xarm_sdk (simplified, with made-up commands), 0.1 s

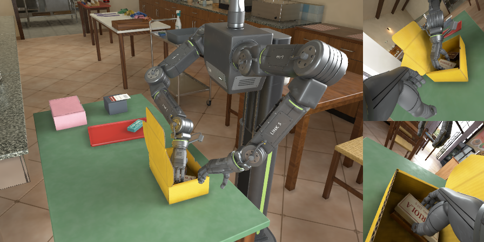R 330 191 50, 0 0 -100, 43 90 0, 41, tips 14 13 105, 18 67 106, 3 66 106, -10 66 102, -23 72 92. L 276 370 152, 13 -11 -99, -74 64 -17, 52, tips 13 -7 105, 18 -72 105, 3 -72 105, -10 -73 102, -23 -75 92. Base. Camera 611 1112 796, -26 -85 -46, -96 29 0
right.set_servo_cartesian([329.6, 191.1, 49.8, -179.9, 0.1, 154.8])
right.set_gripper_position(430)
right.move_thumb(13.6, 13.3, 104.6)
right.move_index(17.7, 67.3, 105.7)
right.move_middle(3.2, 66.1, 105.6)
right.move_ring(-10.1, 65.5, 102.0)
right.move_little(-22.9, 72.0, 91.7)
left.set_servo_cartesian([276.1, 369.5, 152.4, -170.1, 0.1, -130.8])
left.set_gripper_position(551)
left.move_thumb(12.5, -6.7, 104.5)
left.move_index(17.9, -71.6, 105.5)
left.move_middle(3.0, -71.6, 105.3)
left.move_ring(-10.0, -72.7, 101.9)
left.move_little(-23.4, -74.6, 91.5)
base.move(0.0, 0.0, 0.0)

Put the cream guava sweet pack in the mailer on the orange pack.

right.set_servo_cartesian([329.4, 190.5, 45.6, -180.0, 0.2, 154.8])
right.set_gripper_position(442)
right.move_thumb(13.6, 12.2, 104.6)
right.move_index(17.7, 68.8, 105.6)
right.move_middle(3.3, 67.0, 105.3)
right.move_ring(-10.1, 66.5, 102.0)
right.move_little(-22.9, 73.3, 91.7)
left.set_servo_cartesian([276.1, 369.4, 152.4, -170.1, 0.1, -130.8])
left.set_gripper_position(553)
left.move_thumb(12.6, -7.4, 104.5)
left.move_index(17.9, -71.7, 105.5)
left.move_middle(3.1, -70.9, 105.4)
left.move_ring(-10.9, -72.1, 101.9)
left.move_little(-23.3, -74.6, 91.5)
base.move(0.2, -0.1, 0.0)
